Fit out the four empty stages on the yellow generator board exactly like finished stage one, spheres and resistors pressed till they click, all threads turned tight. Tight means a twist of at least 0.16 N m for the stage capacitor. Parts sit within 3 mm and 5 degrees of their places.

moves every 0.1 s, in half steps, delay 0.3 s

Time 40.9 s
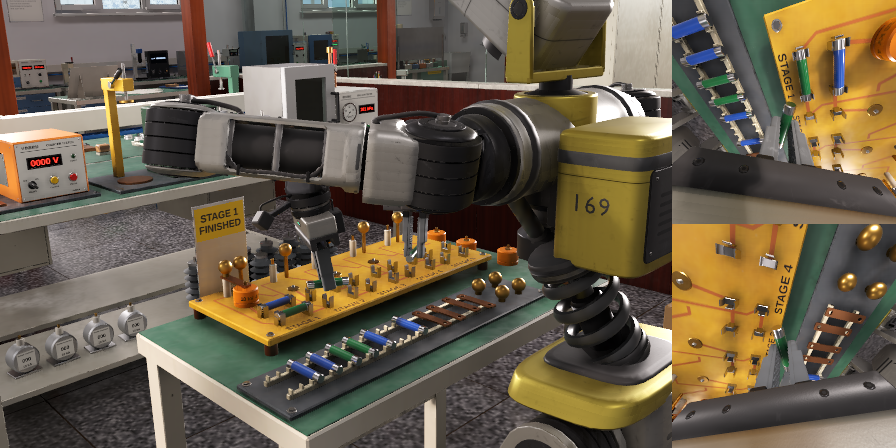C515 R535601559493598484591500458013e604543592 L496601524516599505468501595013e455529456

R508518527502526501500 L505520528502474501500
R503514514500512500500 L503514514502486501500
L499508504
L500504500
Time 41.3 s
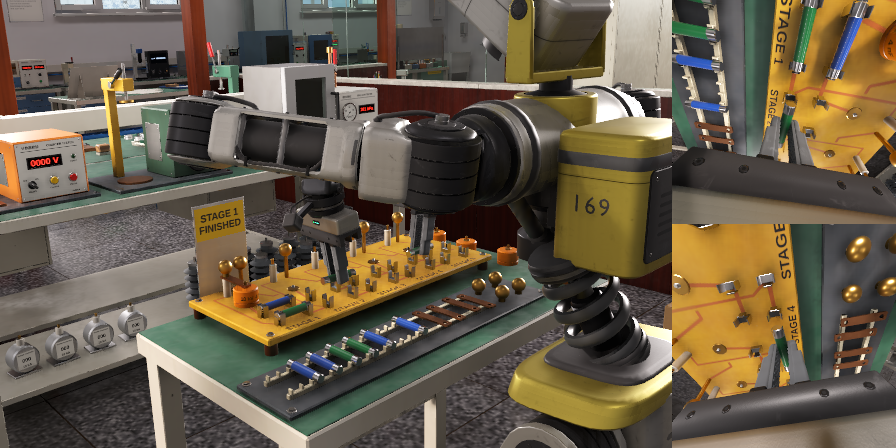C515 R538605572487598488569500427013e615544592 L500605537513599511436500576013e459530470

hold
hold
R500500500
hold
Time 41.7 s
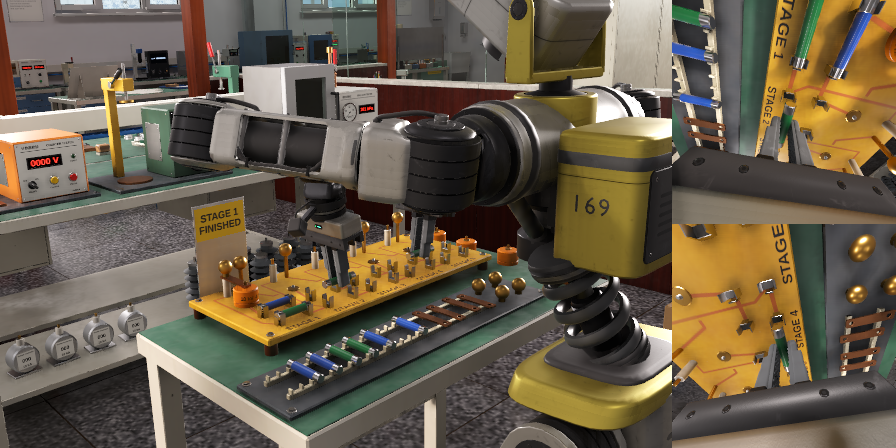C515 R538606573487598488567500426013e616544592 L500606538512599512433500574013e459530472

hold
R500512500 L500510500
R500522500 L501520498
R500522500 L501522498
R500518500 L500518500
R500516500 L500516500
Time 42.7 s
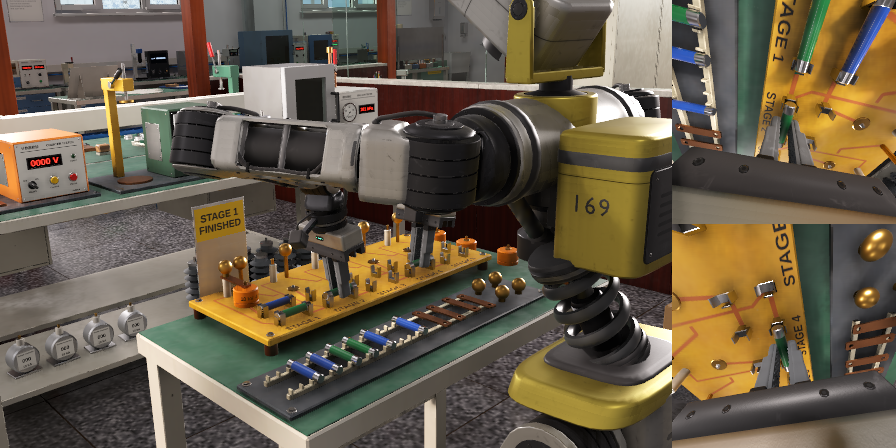C515 R538611573487598488567500426013e615547592 L500611538512599512433499574013e459533472

hold
R502510501 L498508499
R502502501 L498502499
R502500501 L498500499
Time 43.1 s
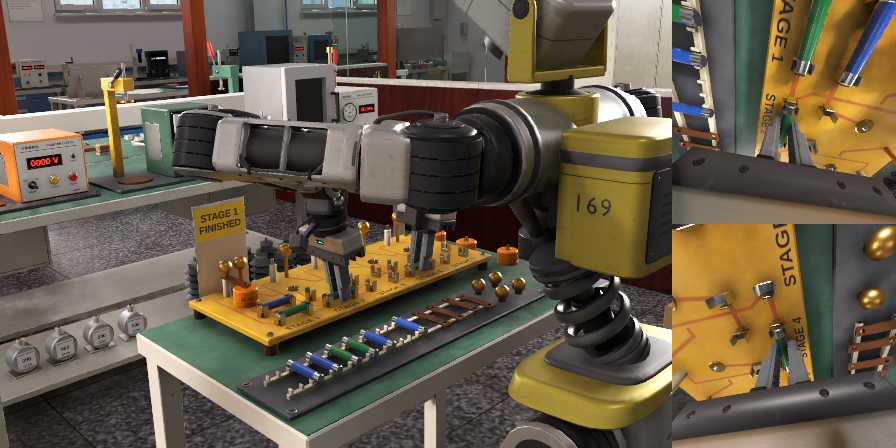C515 R538613573486598489567501426013e615547592 L500613538513598512433499574013e459534473

hold
hold
R502500501500500500512 L498500499500500500512
hold
hold
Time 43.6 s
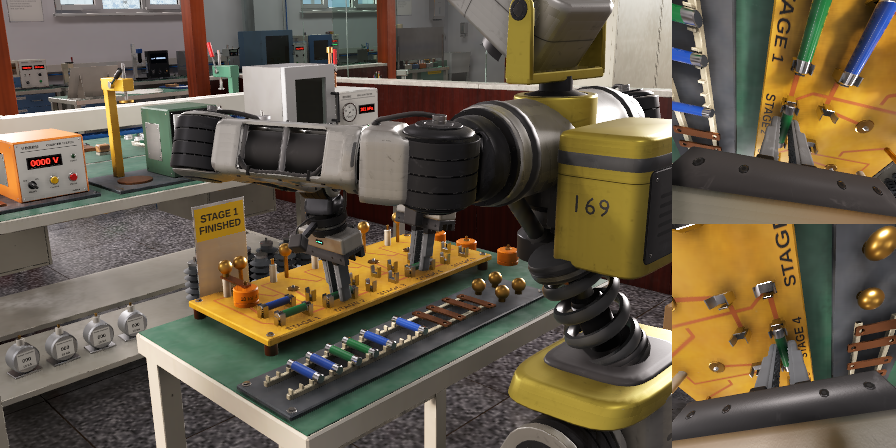C515 R538613573487598488567500426013e615548592 L500613538513598512433500574013e459534473

hold
R500490500 L500490500
R500472500 L500472500
R497458483500490500500 L497456486500510500500
R490458454500472500500 L491450460500528500500
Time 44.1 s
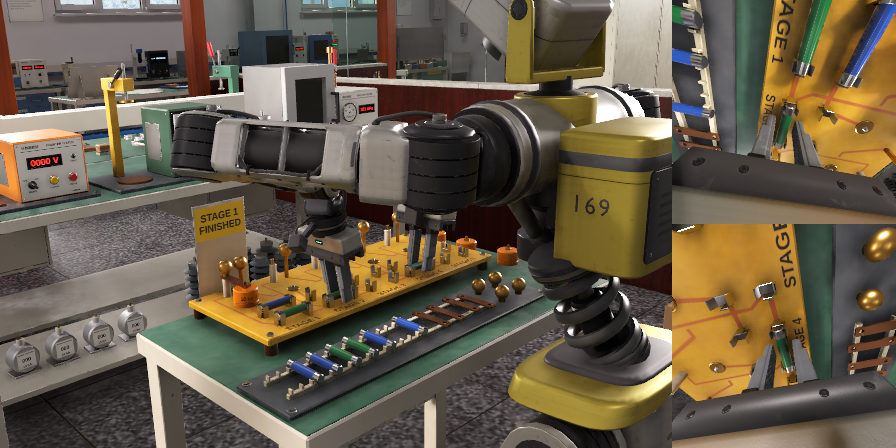C515 R538613573487598488567500426025e616547592 L500613538513598512433500574025e459534472

R485468424500452500503e453486501 L484458428500550500503
R479478403500434500500e438488501 L478472402500568500500
R478488390500422500500e420496496 L476486386500580500500e482494400
R478496388500418500500e409502488 L475498381500584500500e490500401
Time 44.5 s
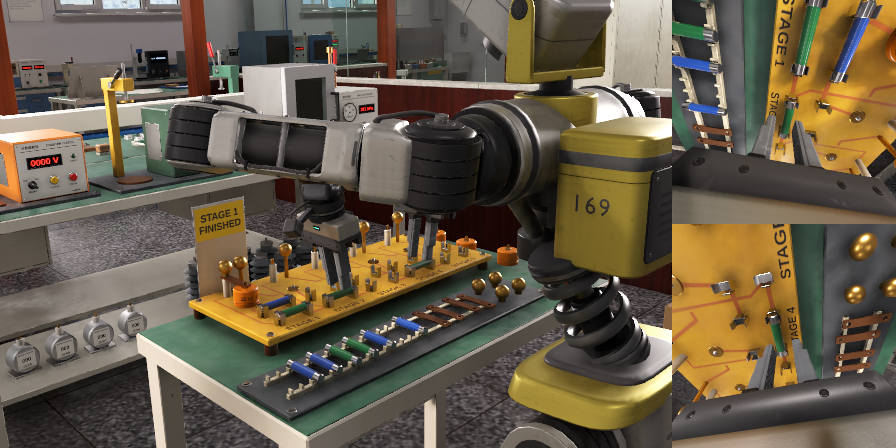C515 R538606569488598487574500432025e614545592 L499605534514598510440500580025e458530468

R480502389500418500500 L475506381497584501500
R480506389500420500500 L472512381497584501500
R481512394500420500500 L473518387498584499500
R481518404500420500500 L477524396500584500500
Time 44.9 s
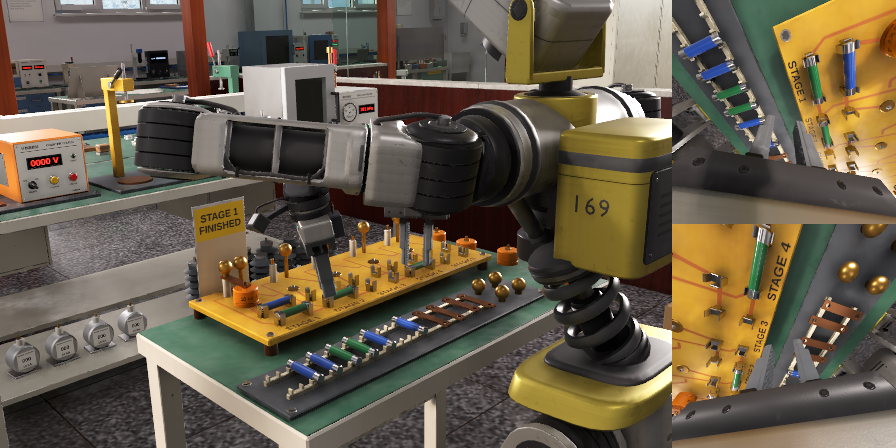C515 R533602546496598483598500480028e598544591 L494601512517598503491499600028e454529447

R485524424500428500500 L480530416499576502500
R489528446500442500500 L484532438497560501500
R494526467497460501500 L489528463497540501500
R497522483497478501500 L494522481499522502500e502498494
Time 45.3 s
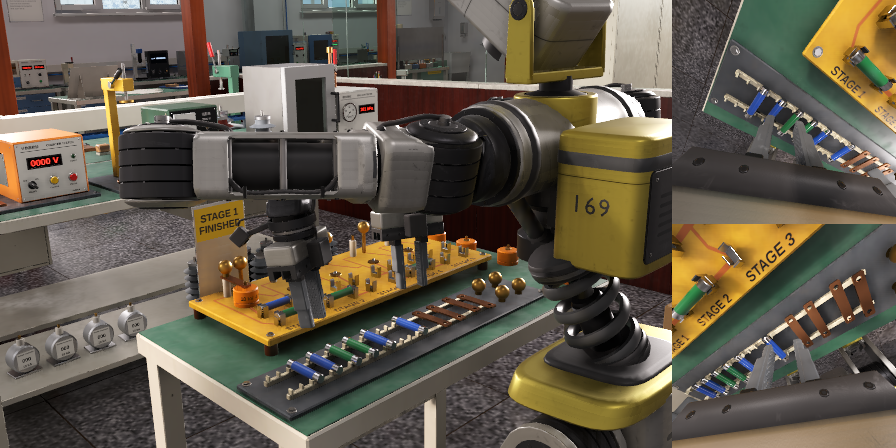C515 R529605524507599484592500539028e577546584 L489604488515599492550499587028e456533427

R499514494500492500500 L497514493500510500500e500498500
hold
L500502500
hold
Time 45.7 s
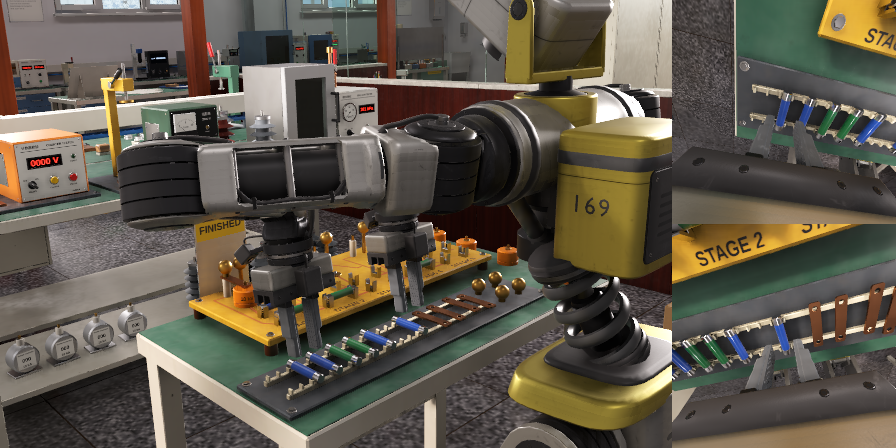C515 R528610516512598487575500566028e568550578 L487610479511599487575500566028e458535421

hold
hold
R500514500e500500500 L501514498500496500500
R500526500 L499526497500494500500
R500530500 L499530497
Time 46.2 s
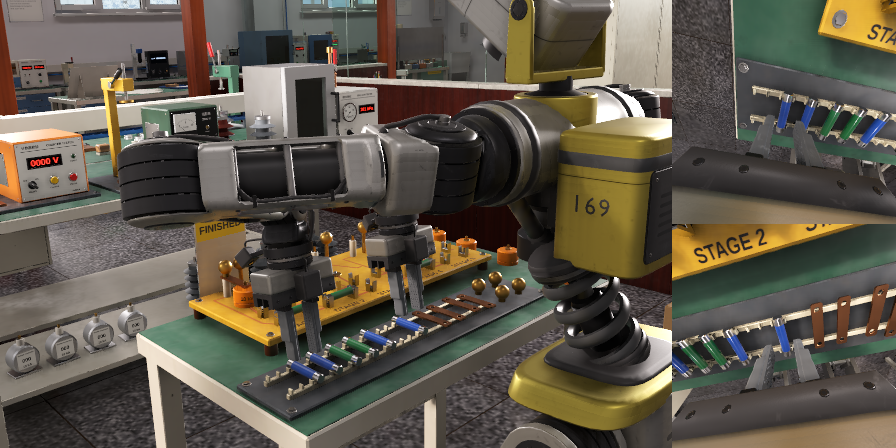C515 R528611516512598487575500567028e568550577 L487611478512598487576500565028e458535421

R500526500 L500528500
R500520500 L500522500
R500514500 L499514502
R500508500 L500508500
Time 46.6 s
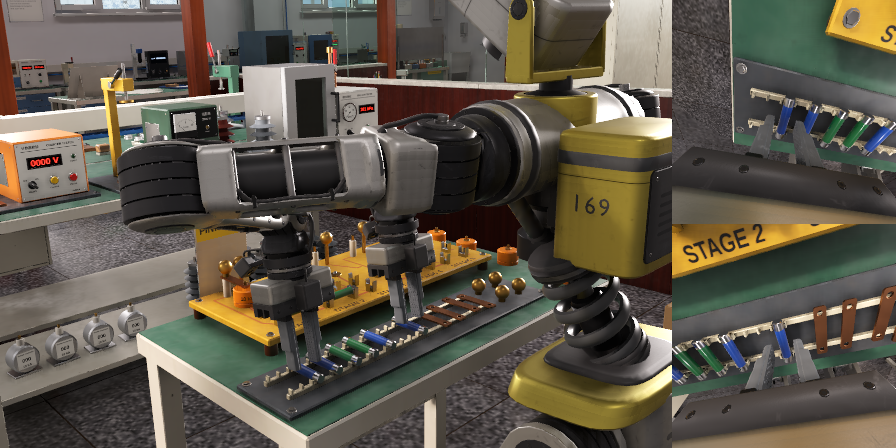C515 R528614515512598487575500567028e568551577 L487614478512598487574500567028e457536421

R500506500
hold
hold
R500498500500500500473 L500500500500500500473
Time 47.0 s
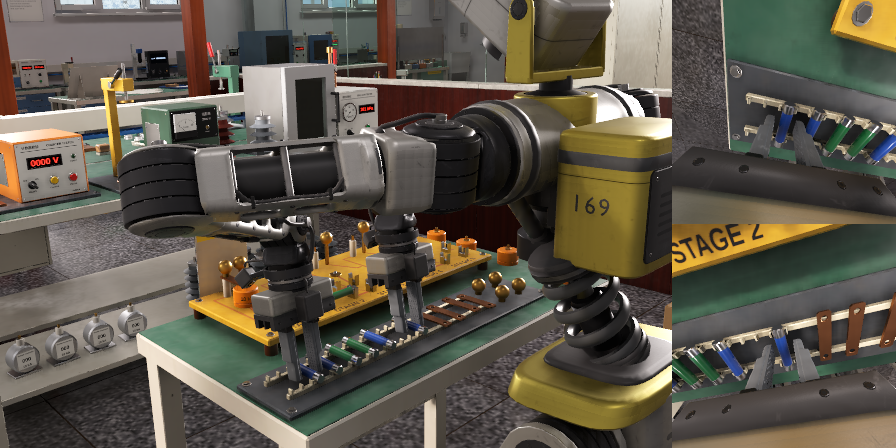C515 R528618515512598487575500566028e568553577 L487619478512598487574500567028e457538422

hold
hold
hold
hold
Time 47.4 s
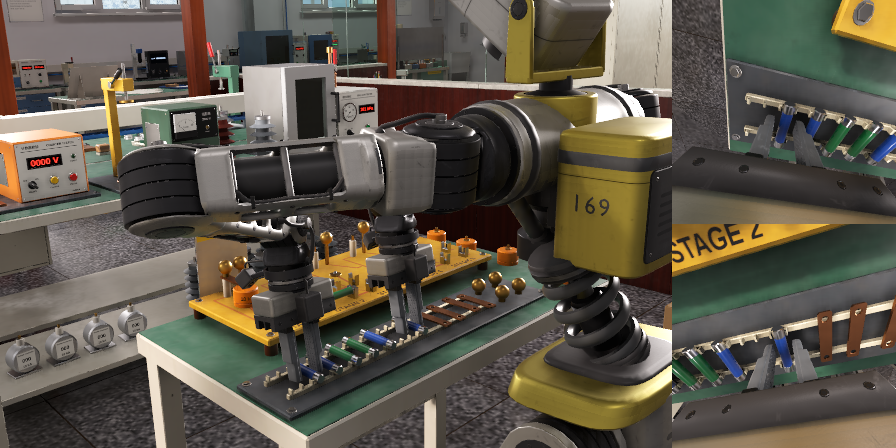C515 R528619515512598487575500566013e568553577 L487619478512598487574500567026e457538422

hold
R500486500 L500484500
R501468506500502500500 L501468503500496500500
R507452525500514500500 L502454518500486500500
R515446549500528500500 L504450537500474500500
R523452579500542500500 L506454562500458500500
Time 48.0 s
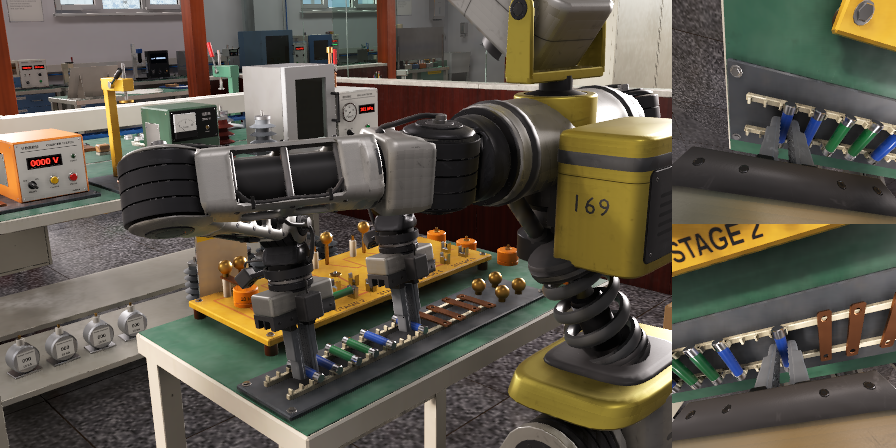C515 R528618515512598487575500566013e568553577 L487618478512598487574500567013e457537422

R528462600500552500500 L508462581500446500500e486476566
R530472611500558500500 L510470592500442500500
R531480614500558500500 L510476594500442500500
R532486612498558499500e605484524 L510484594500440500500
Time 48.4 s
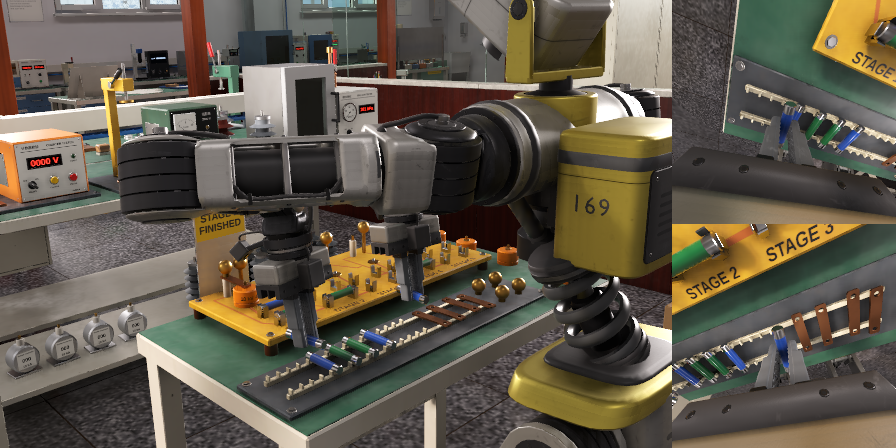C515 R531607525508599485586500551013e577547584 L487608486514599490560500580013e456534426

R531488614500558500500e599482515 L511488597500440500500
R531492616501558498500e592486508 L511492597500442500500
R533494615501558498500 L508494598503442499500
R531498616500558500500 L506498597503440499500
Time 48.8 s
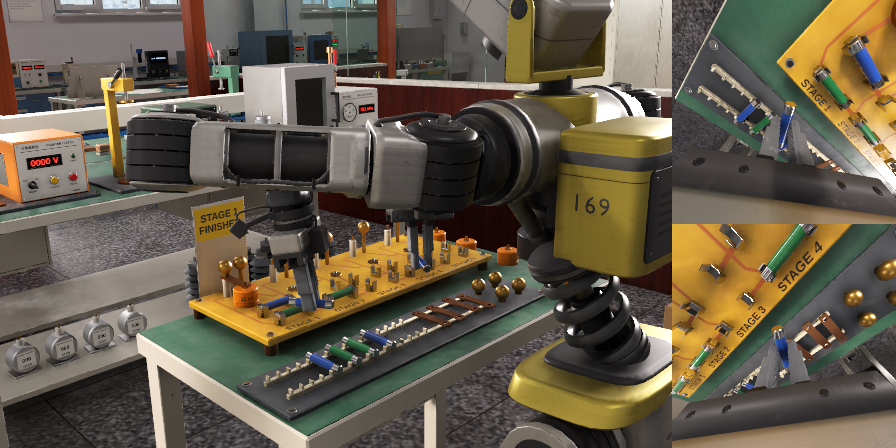C515 R537602549501598482599501510013e600543592 L489602505517599496521500598013e454530443

R531502614500558500500 L507502595502440501500e518492576
R529508605501558498500 L508506588502442501500
R525512595501556498500 L506510579502444501500
R521516575502548501500 L504516561500452500500
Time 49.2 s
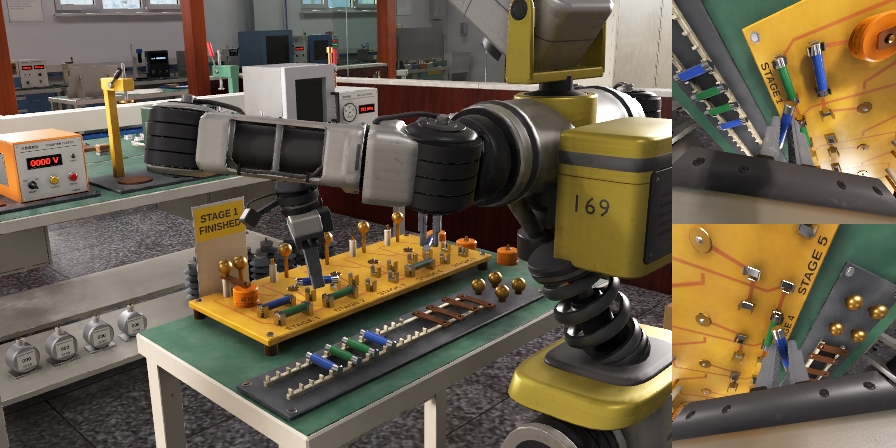C515 R544601574494598483595500468013e618542592 L491601526517598504477500597013e456530459

R515518556502536501500 L501518544500464500500
R509516533500520500500 L500518524502478501500
R503514514500510500500 L500514510502490501500
R501508506 L499508502
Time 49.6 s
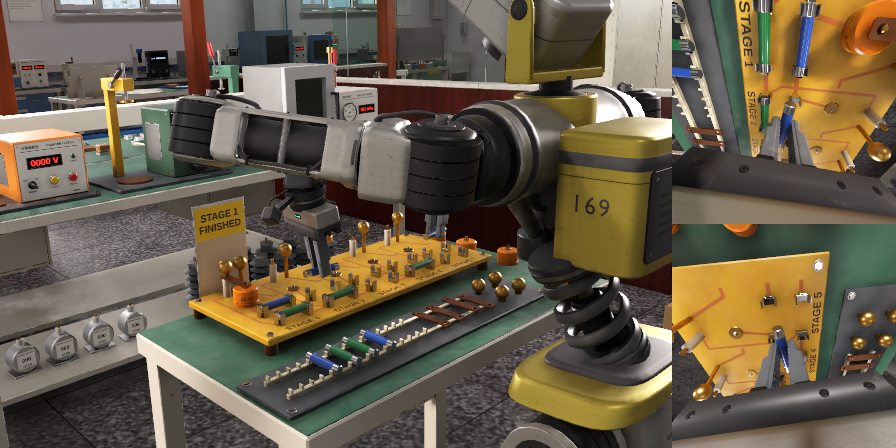C515 R549603594488598487574500433013e627542591 L492603543514599510441501581013e460530473

R502504501 L500502500
R500500500
L500500500
hold
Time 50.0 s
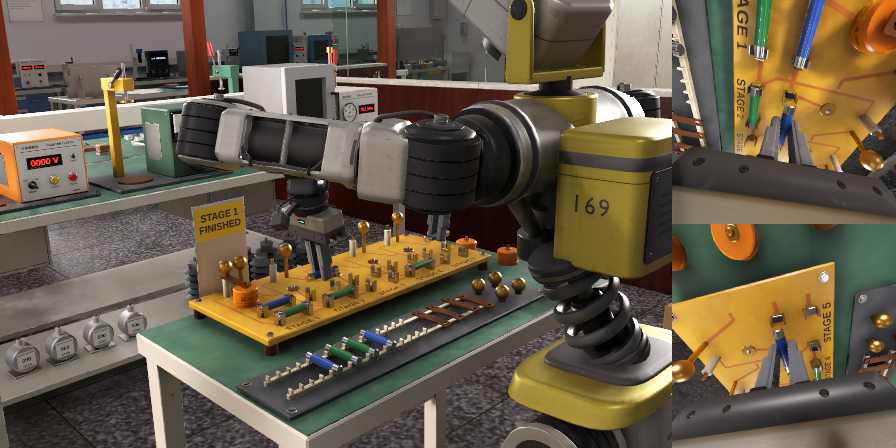C515 R550606599487598488567500426013e628543591 L492606547513599512433500574013e461531476

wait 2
R500510500 L500510500
R500520500 L500520500
R500522500 L500522500
R500518500 L500518500
R500516500 L500516500
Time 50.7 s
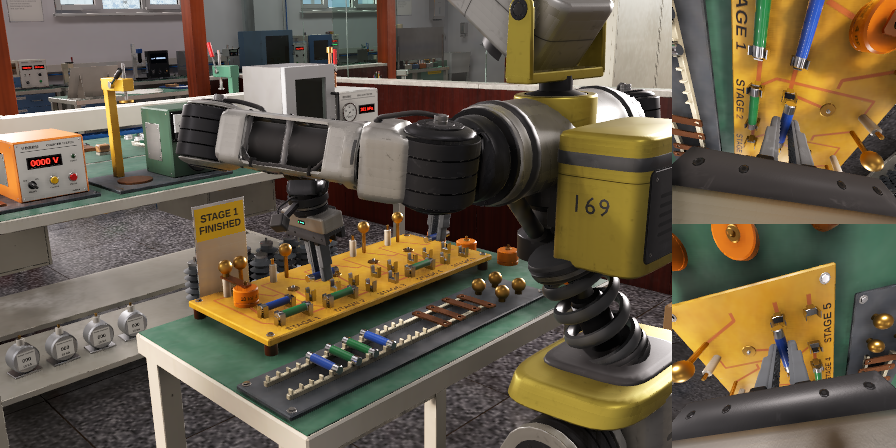C515 R550607599487598488567500426013e628544591 L492607547513599512433500574013e461531476

R500516500 L500516500
R500518500e494502501 L500520500
R500524500e494502501 L500526500
R500524500 L498524499498500499500
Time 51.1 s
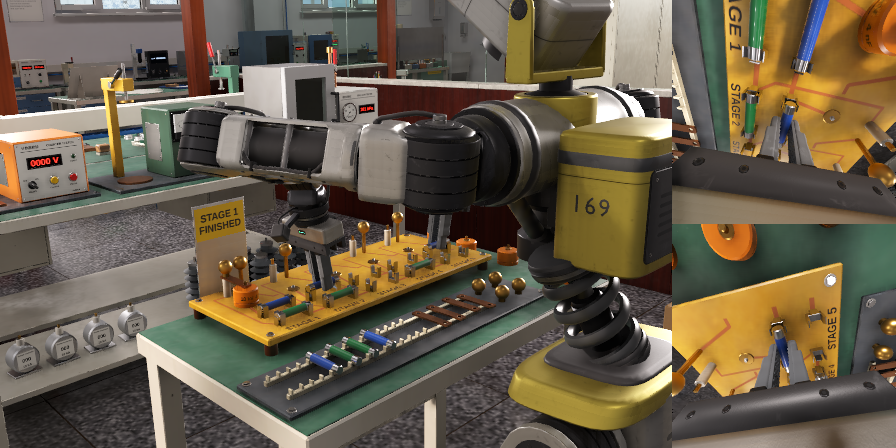C515 R550611599487598488567500426013e627545591 L492611547513599512433500574013e461534477

R500514500 L498516499
R500508500 L498508499
R500500500 L498502499
L498500499
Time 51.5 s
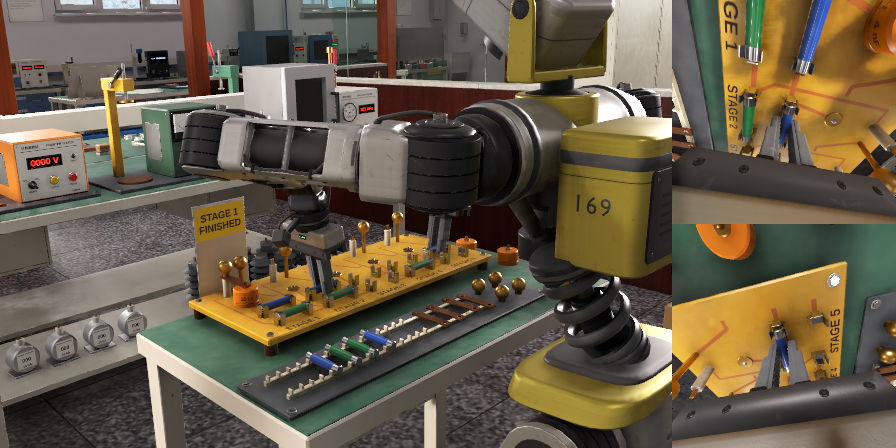C515 R550613599486598489567501426013e627545591 L493613547513598512433499574013e461535477

hold
hold
R500500500500500500512
hold
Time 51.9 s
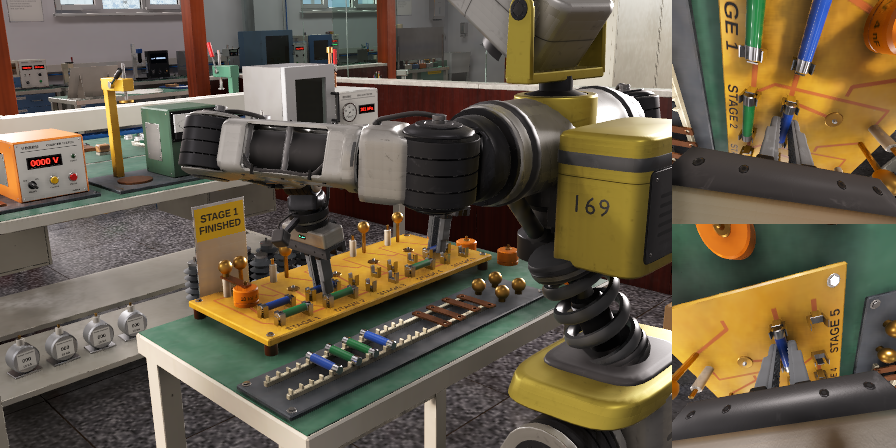C515 R550613599487598488567500426013e627545591 L493613547513598512433500574013e461535477

hold
hold
R500488500
R500470500
R504460505501488498500
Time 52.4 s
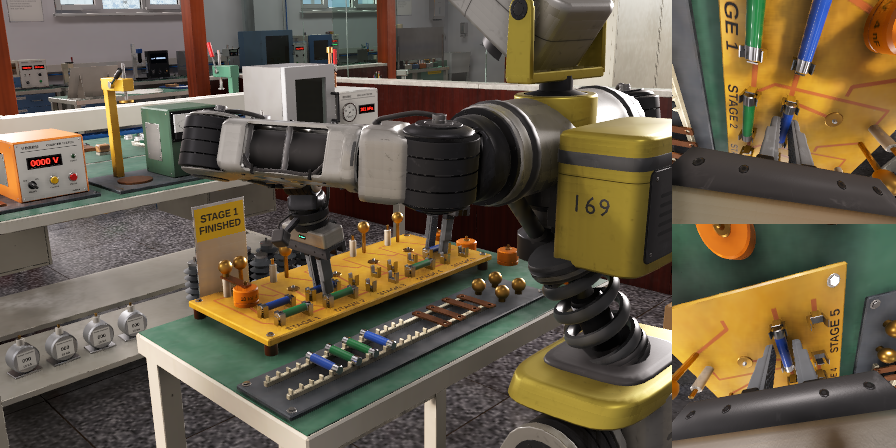C515 R550613599487598488567500426025e627545591 L493613547513598512433500574013e461535477

R511462512502464497500
R520470521504438498534
R527478531505416496500
R535484541507402497500e493486503
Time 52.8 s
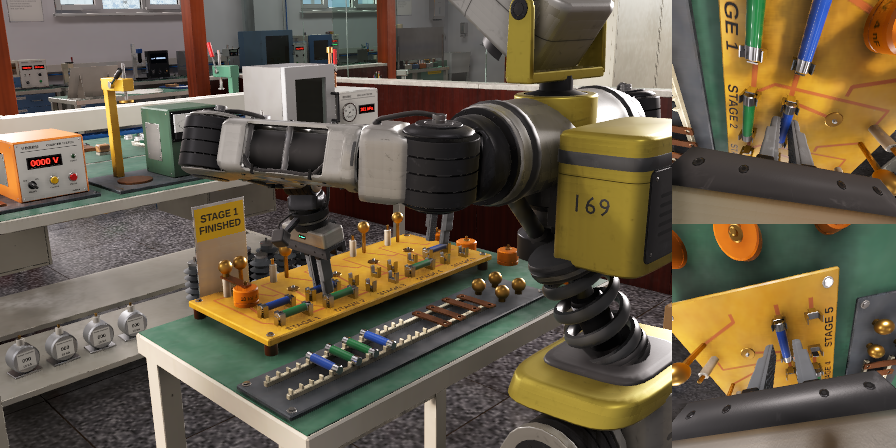C515 R551607600488599488572500430025e627543591 L493613547513598512433500574013e461535477

R537490545508396498500
R537496545507396500500
R537500545507396500500
R536504547508396503500
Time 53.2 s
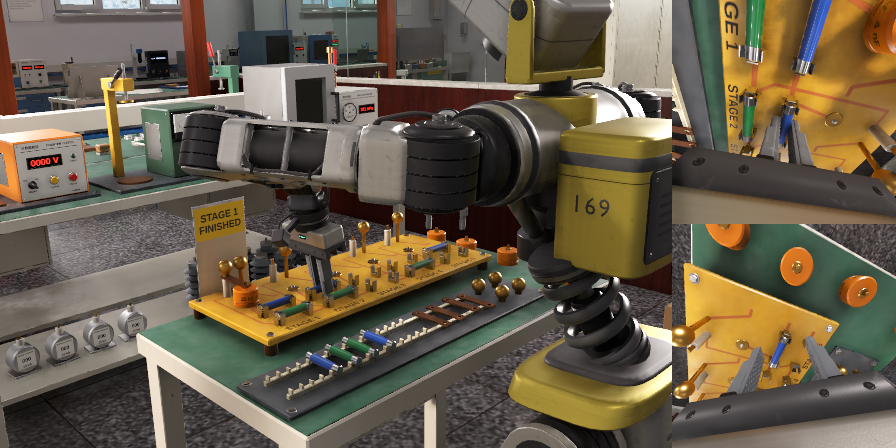C515 R557602607498599488599500486059e626541591 L493613547513598512433500574013e461535477

R534508545507396505500e518498495
R532514542507398505500e518498495
R527518535505398506500e518500495
R518522527504406505500
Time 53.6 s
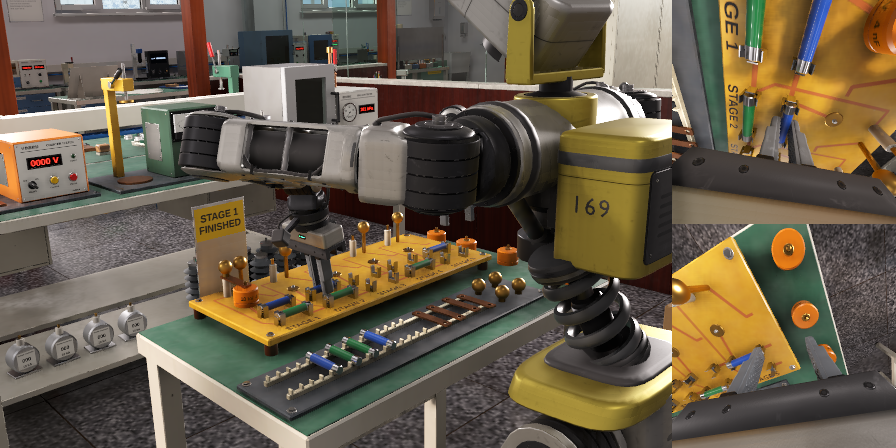C515 R564602616503600493586501551059e628541591 L493613547513598512433500574013e461535477

R511522520504424505500
R506520509502448504500
R502514504501472503500
R499506502
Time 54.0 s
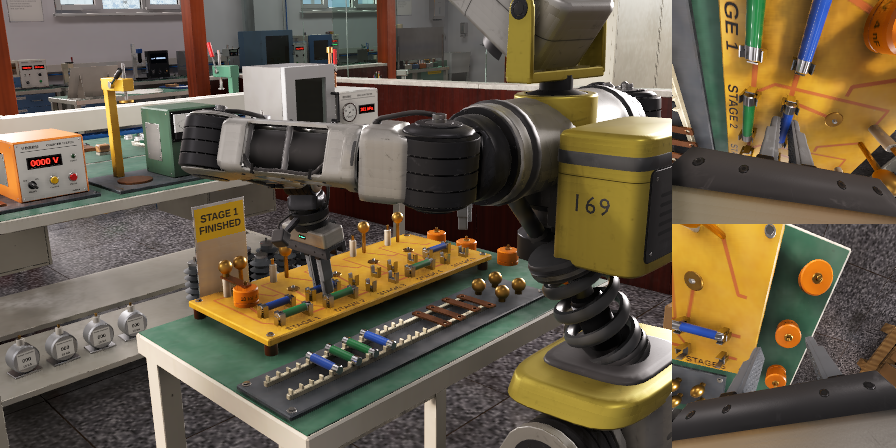C515 R570606624502600499524500597059e631541590 L493613547513598512433500574013e461535477

R498502499500498500500
hold
R500500500
hold
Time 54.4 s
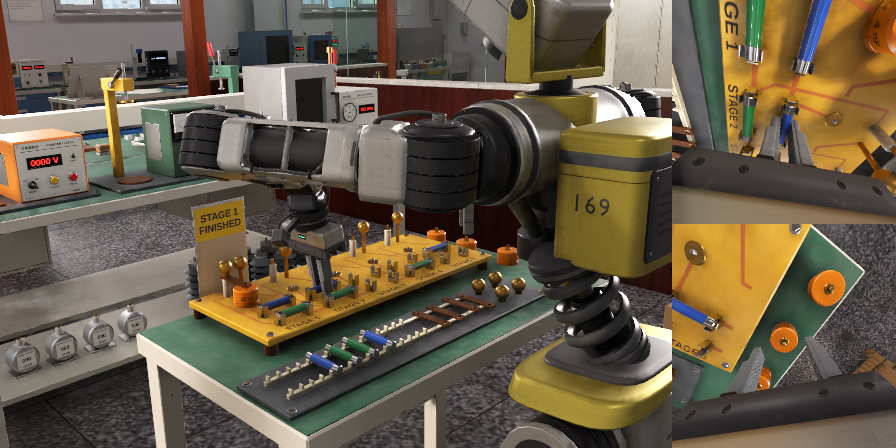C515 R570609625500600500505500600059e632542590 L493613547513598512433500574013e461535477

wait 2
R500518500
R502534501
R504540501
R502536501
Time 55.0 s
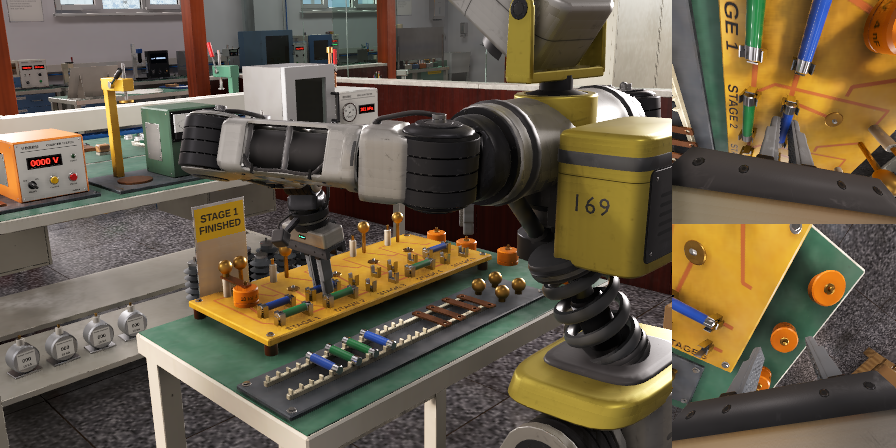C515 R570609625500600500505500600059e632542590 L493613547513598512433500574013e461535477

R500530500
R500520500
R501510498
R500504500
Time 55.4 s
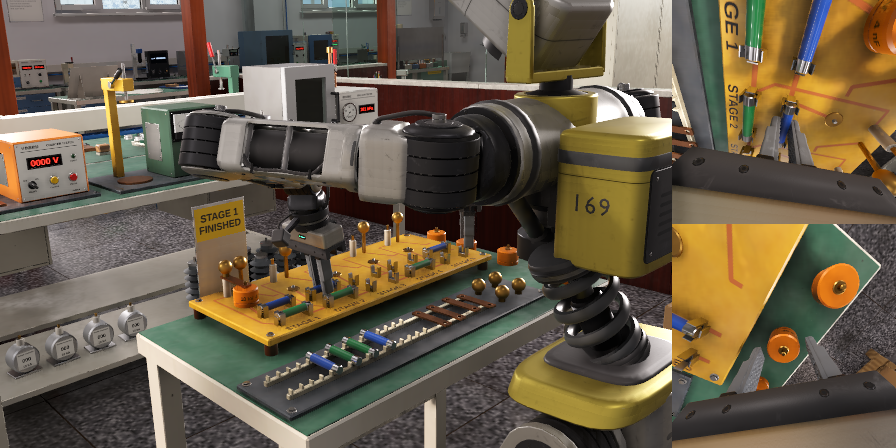C515 R571616625500600500505500600059e631545590 L493613547513598512433500574013e461535477

R500502500
R500502500500500500460
R498500499500500500460
R500500500500500500460
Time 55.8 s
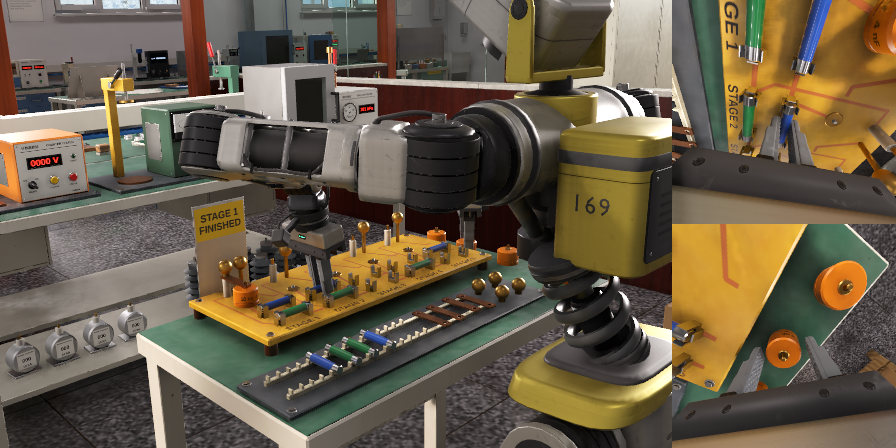C515 R571619625500600500505500600059e631546590 L493613547513598512433500574013e461535477

R500500500500500500490
R500500500500500500490
R500500500500500500490
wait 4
L498500499500500500512
hold
hold
hold
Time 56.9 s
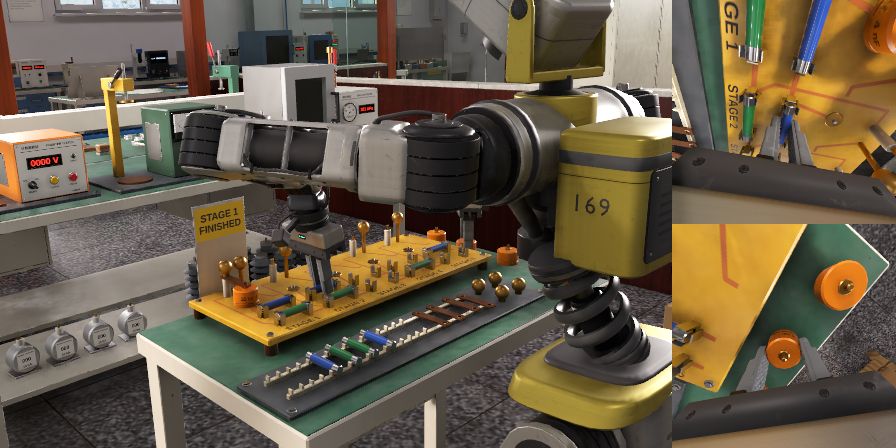C515 R571620625500600500505500600043e631546590 L493613547513598512433500574013e461535477

R500492500 L502490501
R500478500 L502472501
R489458495 L500458490500506500500
R474436482500498500500e495474504 L500454471500520500500
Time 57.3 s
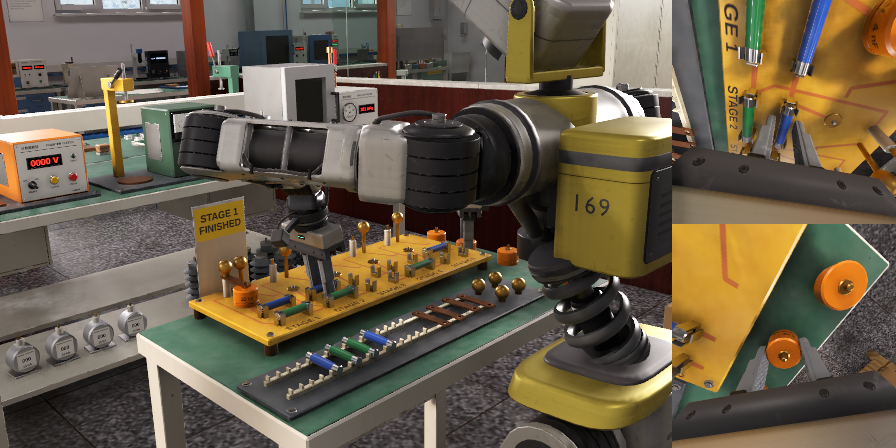C515 R571620625500600500505500600043e631546590 L492613547513598512433500574025e461535476

R449430465e480470508 L501462450500536500503
R424438448500498500500 L503472429500548500500e481484446
R406454435 L502484416500556500500e482486439
R398464430500498500500 L502490412500560500500
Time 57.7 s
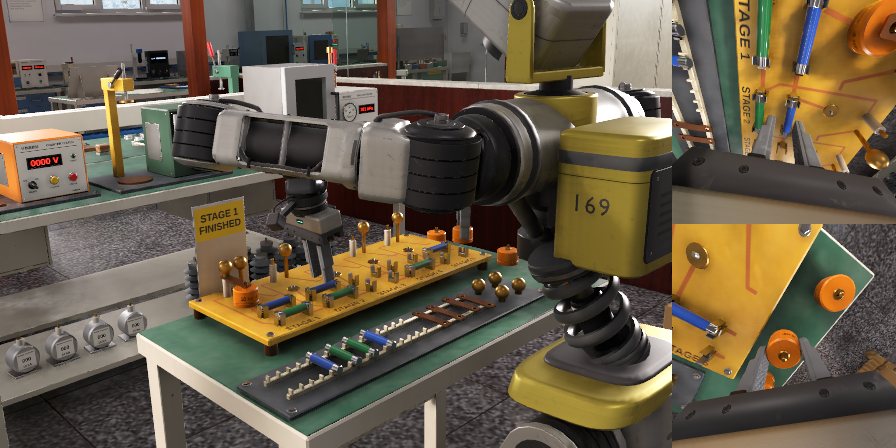C515 R567609622500600500505500600043e631543590 L492604543514598510441500581025e460531473

R397476427500496500500 L502498412498560499500
R396484428 L501500411498560499500
R395492427500498500500 L501504411499560502500
R395496427 L501506411499558502500
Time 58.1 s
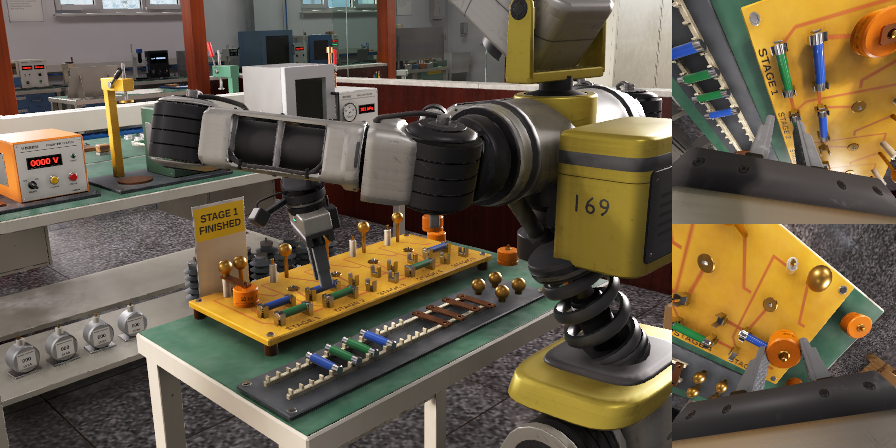C515 R547600608500600500503500600043e620539592 L493601525517598504478499598028e456528460

R396500426499498502500e399498484 L500510412498558499500
R396504426499496502500 L500514412498560499500
R400508431 L501520418500560500500e503504443
R408514436 L499524427500558500500e504506452
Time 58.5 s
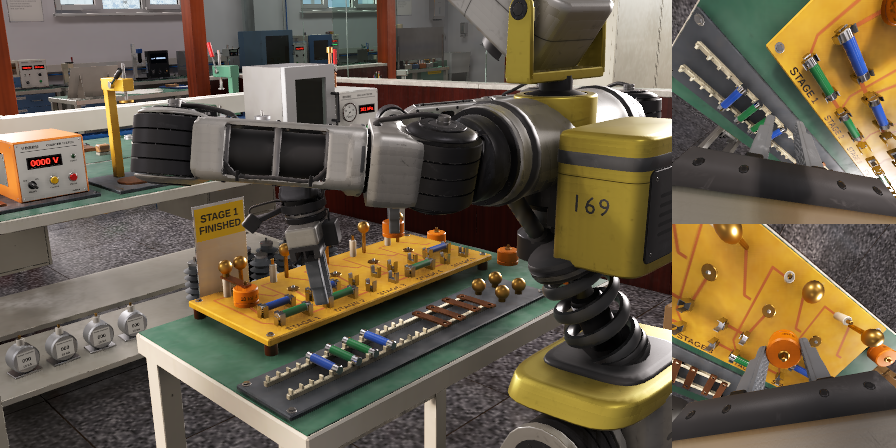C515 R525599593500600500502500600043e599540592 L494602506517599497522500598028e454530447

R424518448502498501500 L499524441500552500500
R442520460 L501526457497544501500
R462520474 L501524474497530501500
R480518486 L501518488500516500500
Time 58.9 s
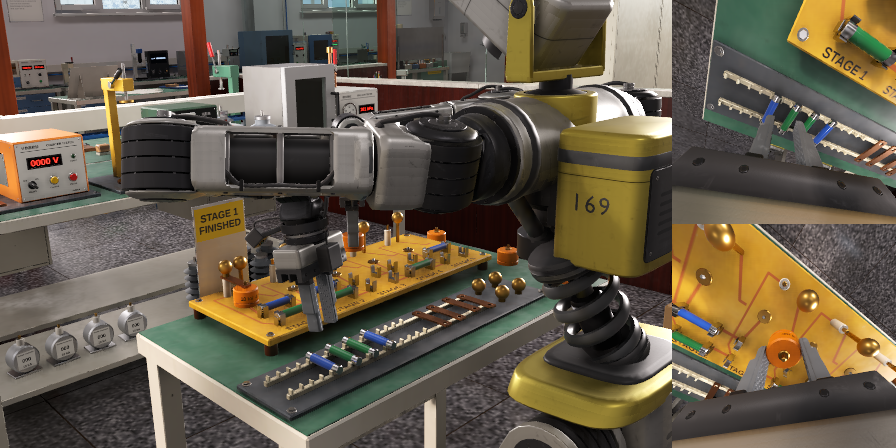C515 R505601578500600500500500600043e578540585 L494606489514599490561499579028e455532434

R492512494 L499510497500506500500
R497504498 L500504500
hold
hold
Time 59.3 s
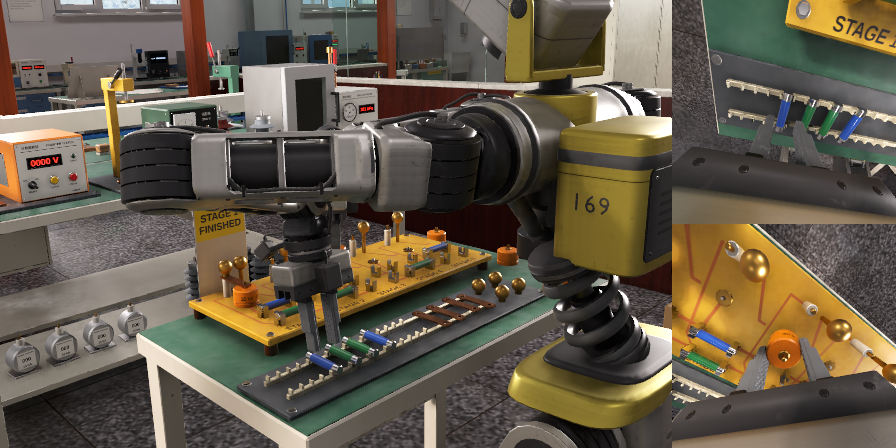C515 R498605573500600500499500600043e569543579 L494611484512599487575500566028e455534431

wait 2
R499508502 L498512499
R501516503 L498526496
R502518501 L499530497
R501514498 L500526500
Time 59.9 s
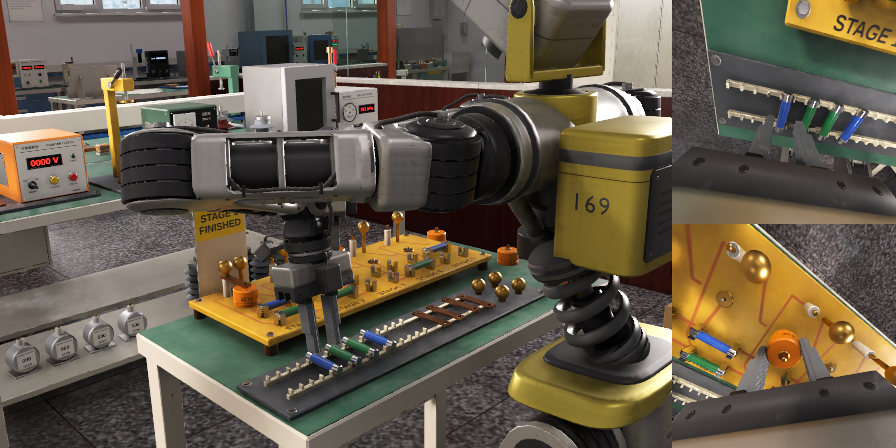C515 R497606573500600500499500600043e569544579 L494611485512598487575500566028e455534431

R500510500 L501520498
R500508500 L500514500
R498506499499498502500 L500508500
L500504500
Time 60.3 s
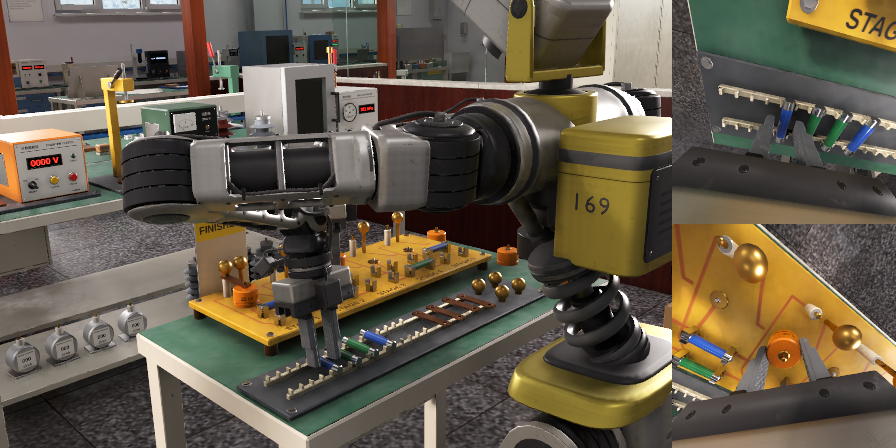C515 R497609573500600500499500600043e569545579 L493617484512598487575500566028e455537432

R498504499
hold
L499500502500500500473
hold
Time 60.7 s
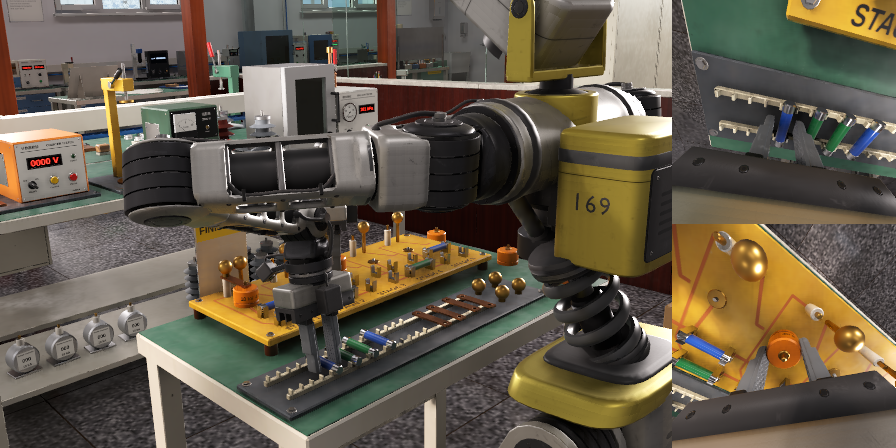C515 R498610573500600500499500600043e569546579 L494619484512598487575500566028e455537433

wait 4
R500500500500500500500
hold
hold
hold
R498502499500518500505
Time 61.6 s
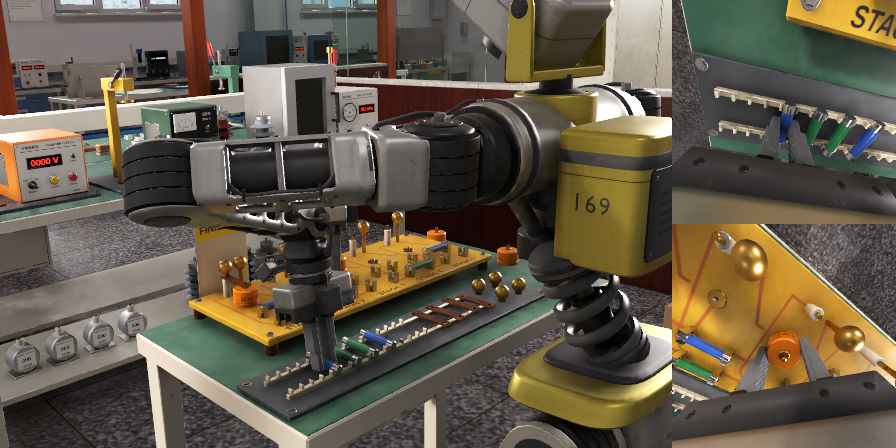C515 R498610573500600500499500600043e569546579 L493619484512598487575500566013e455538433

R498504499499542502500
R498504499499576502500
R498504499500604500500
R497504501500618500500e497504498
R497504501500620500500
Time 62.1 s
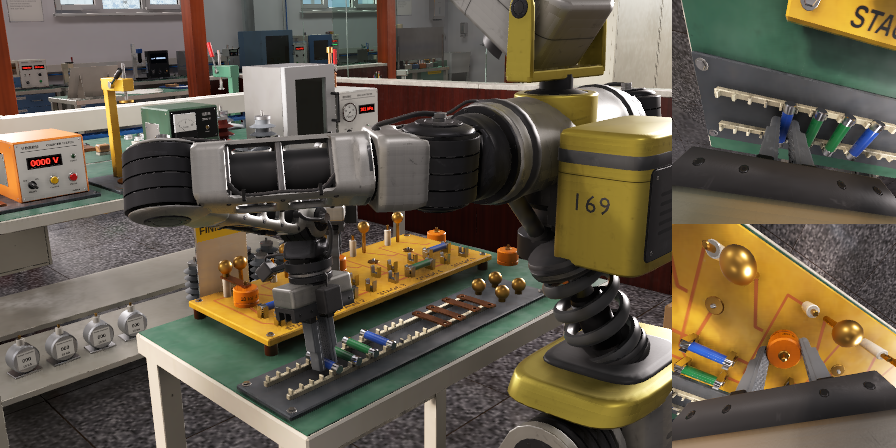C515 R498610573500600500508500600043e569546579 L493619484512598487575500566013e455537433

R499504502500622500500e500502500
R499504502500618500500
R499504502500590500500
R499504502500560500500
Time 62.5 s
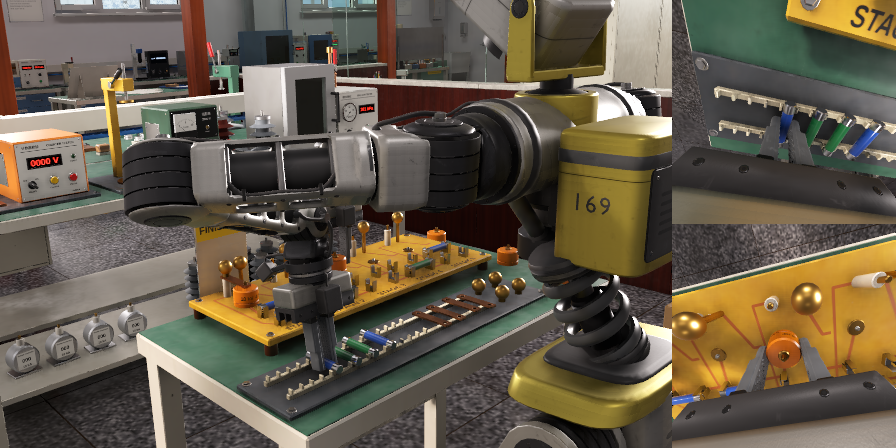C515 R498610573500600500580500559043e569547579 L494619484511598487575500566013e455537433

R499504502500530500500
R499504502500512500500
hold
hold
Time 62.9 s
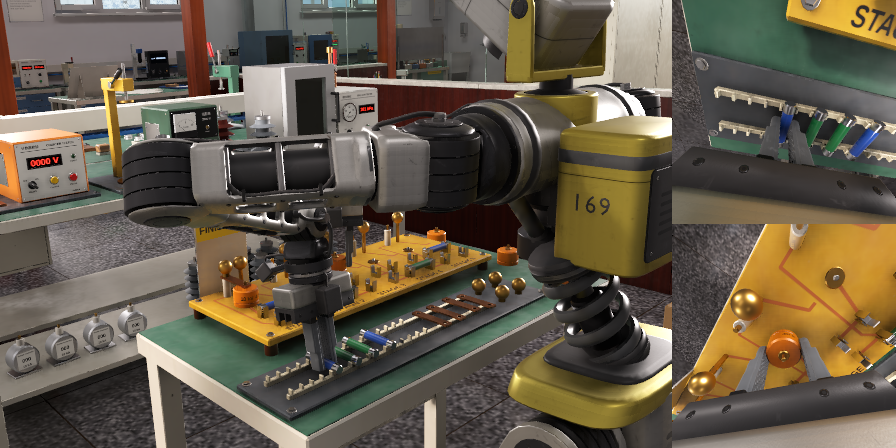C515 R497610573500600500600500497043e569548579 L493619484512598487575500566013e455538433

R500500500
hold
hold
hold
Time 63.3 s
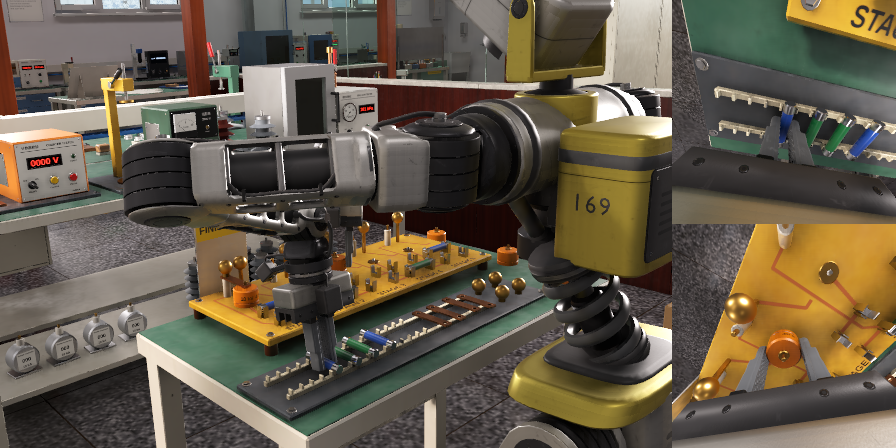C515 R497610573500600500600500492043e569548578 L493619484512598487575500566013e455538433

R500500500500500500510
R500500500500500500509
hold
hold
hold
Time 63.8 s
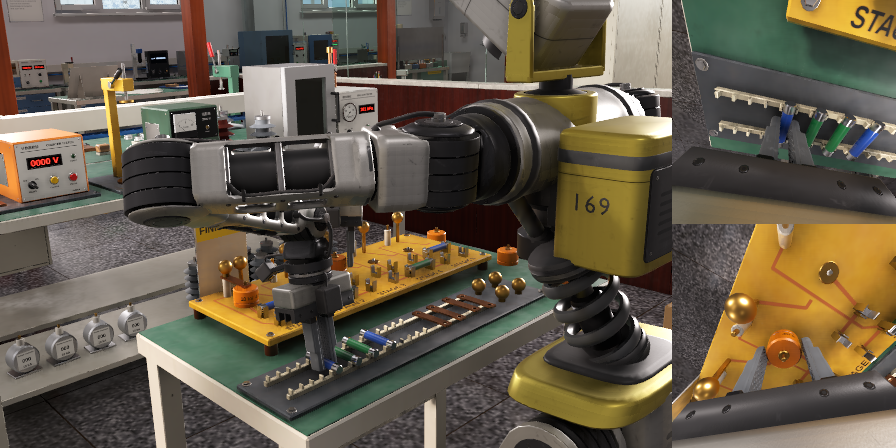C515 R497610573500600500600500492049e569548579 L493619484512598487575500566013e455538433

R500492500 L500488500
R500480500 L500472500
R500468500 L507458517500492500500
R501460503500498500500 L518452541500480500500
R512454518500486500500 L528456568500468500500
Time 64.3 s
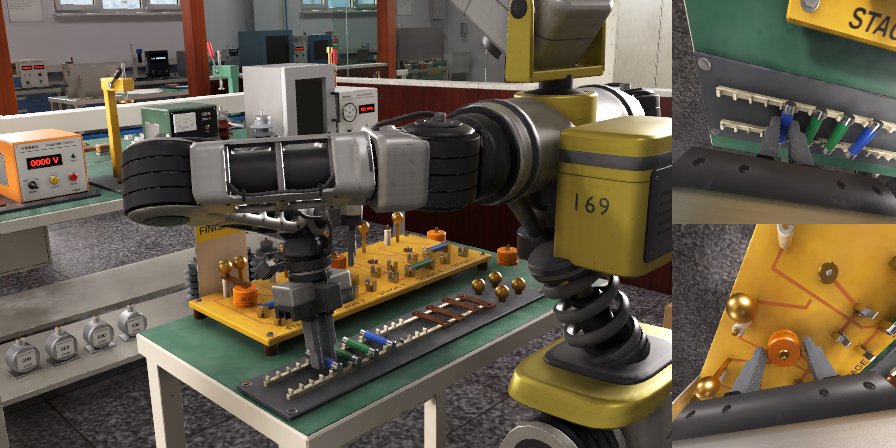C515 R497609573500600500600500492052e569548579 L493617484511598487575500566013e455537432

R531450536500472500506 L536464588500460500500
R550456558500454500500 L541472599500456500500e503480602
R564466576500438500500 L543478603500454500500
R572478586500432500500 L542482604501452498500
